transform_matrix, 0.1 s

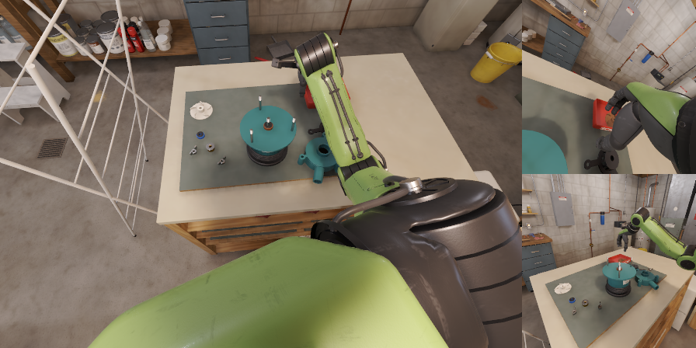R 561 -371 215, 9 -9 -99, 77 -62 13, 56, tips 15 11 125, 24 82 125, 7 82 125, -10 41 66. Base. Head -24 63. Camera 108 -26 694, 41 -18 -89, -40 -92 0
matrix: 0.628 0.772 0.091 0.561 0.778 -0.622 -0.094 -0.371 -0.016 0.130 -0.991 0.215; gripper: 0.056; thumb: 0.015 0.011 0.125; index: 0.024 0.082 0.125; middle: 0.007 0.082 0.125; ring: -0.010 0.041 0.066
base: 0.000 0.000 0.000
head: -0.414 1.101

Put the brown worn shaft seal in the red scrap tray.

matrix: 0.529 0.846 0.072 0.544 0.849 -0.525 -0.062 -0.317 -0.015 0.094 -0.995 0.220
